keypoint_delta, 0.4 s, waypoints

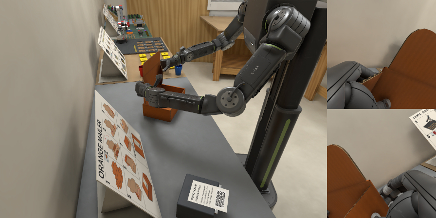R -21 493 1088, -33 31 -89, -94 -3 34, 17, tips 12 28 102, 17 56 104, 4 60 104, -10 62 102, -23 64 92. L -89 496 933, 19 32 93, 98 4 -21, 0, tips 13 -36 101, 21 -46 104, 4 -47 103, -10 -48 101, -22 -50 91. Base. Camera 1463, 0 57 82, 100 1 0

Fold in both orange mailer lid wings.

R488499488496501502505501499t501499502i500500500m500497500r500492500l500492500 L501504501501497500501497500t500491496i496514493m500505498r500503499l501501500 B500500500
